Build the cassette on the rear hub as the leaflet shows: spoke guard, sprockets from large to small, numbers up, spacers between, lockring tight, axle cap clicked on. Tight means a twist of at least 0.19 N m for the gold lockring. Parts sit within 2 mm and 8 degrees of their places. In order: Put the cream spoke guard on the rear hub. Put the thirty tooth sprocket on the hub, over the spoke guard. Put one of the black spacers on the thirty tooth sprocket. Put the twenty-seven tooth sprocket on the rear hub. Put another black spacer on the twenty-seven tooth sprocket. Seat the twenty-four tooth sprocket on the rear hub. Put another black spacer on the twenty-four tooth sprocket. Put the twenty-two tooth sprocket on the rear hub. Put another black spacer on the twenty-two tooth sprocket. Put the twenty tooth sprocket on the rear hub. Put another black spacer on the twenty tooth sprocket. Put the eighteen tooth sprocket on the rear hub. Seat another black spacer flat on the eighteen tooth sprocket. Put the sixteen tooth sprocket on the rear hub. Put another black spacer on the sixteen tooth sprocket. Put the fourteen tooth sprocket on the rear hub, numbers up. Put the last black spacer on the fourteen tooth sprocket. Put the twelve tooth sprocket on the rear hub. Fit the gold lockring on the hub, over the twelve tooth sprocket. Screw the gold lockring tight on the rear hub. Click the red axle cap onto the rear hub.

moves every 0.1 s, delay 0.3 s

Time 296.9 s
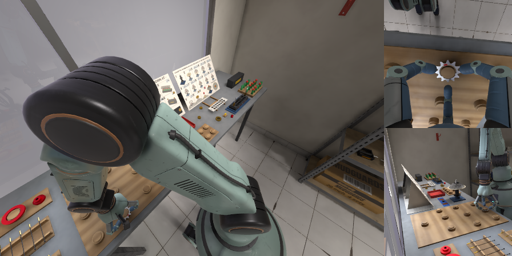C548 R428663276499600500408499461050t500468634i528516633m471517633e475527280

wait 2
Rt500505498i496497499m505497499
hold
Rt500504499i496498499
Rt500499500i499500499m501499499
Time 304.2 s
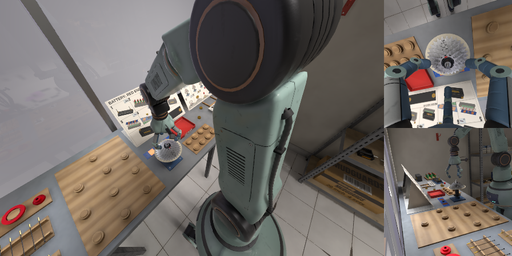C548 R469623342499600499400499494088t500448645i545526645m455526645e515510288

hold
R507500507t500506500i495497500m505497500
R516500516t500513500i490494500m510494500
R526500526500501500500
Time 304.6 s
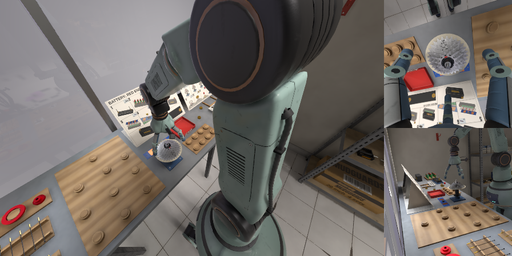C548 R469623342499600499400499494142t500418647i570540647m430540647e515510288

R532500534500503499500t500509499i492495499m508495499
R536500538501503499500t500506499i491495499m509495499
R536500538501503499500t500505500i491495500m509495500
R537499537501503500500t500506500i490495500m510495500
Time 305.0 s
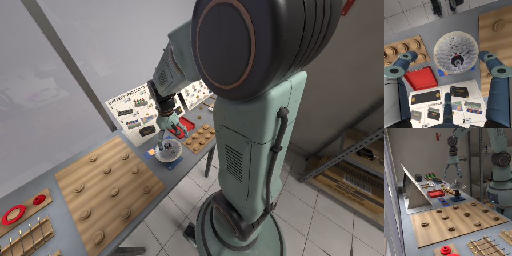C548 R476623348499600499400499495127t500429647i562535647m438535647e516510290

R537499537501504499500t500507500i489494500m511494500
R537499538501504499500t500508500i490494500m510494500
R537500539501504499500t500508500i490494500m510494500
R538500539501504499500t500508500i490494500m510494500
